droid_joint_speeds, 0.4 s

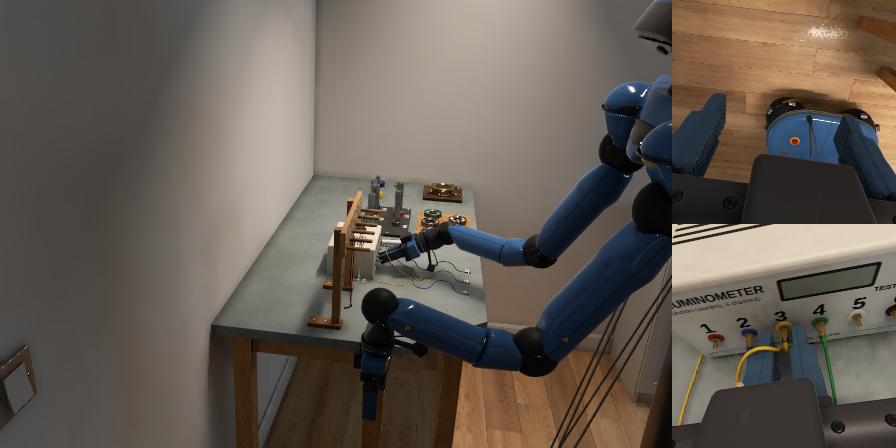R joints 32 21 66 51 -44 -61, 683 -457 42, 88 8 -47, 9 -100 0, 15. L joints 8 25 85 0 -110 -8, 571 285 57, 0 0 -100, 0 -100 0, 94. Torso joints 657. Base. Camera 409 1351 888, 22 -90 -37, -97 -25 3

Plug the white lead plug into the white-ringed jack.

[0.06, -0.14, 0.26, -0.09, -0.13, 0.10, 0.84, 0.00, 0.00, 0.01, 0.00, 0.00, 0.00, 0.00, 0.000, 0.000, 0.000, 0.000]
